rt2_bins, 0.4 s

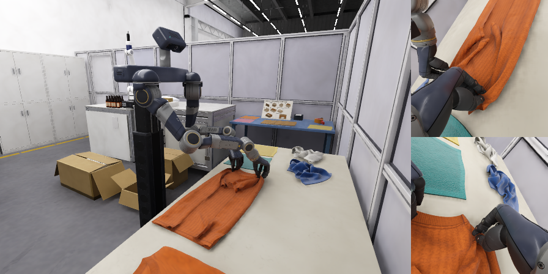R 557 140 819, 1 2 -100, 58 82 2, 0, tips 9 39 123, 21 45 124, 5 53 128, -12 48 122, -28 49 109. L 391 165 818, 1 -2 -100, -70 71 -2, 0, tips 13 -43 124, 23 -54 127, 3 -45 123, -12 -47 122, -28 -49 109. Base. Camera 806 -1027 1346, -44 86 -25, 89 46 1

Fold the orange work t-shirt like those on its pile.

0 130 132 128 128 128 128 160 124 83 144 130 166 138 127 163 135 126 152 129 127 152 129 126 130 128 128 128 128 166 124 176 145 131 89 137 126 100 133 126 101 129 127 105 129 128 128 128
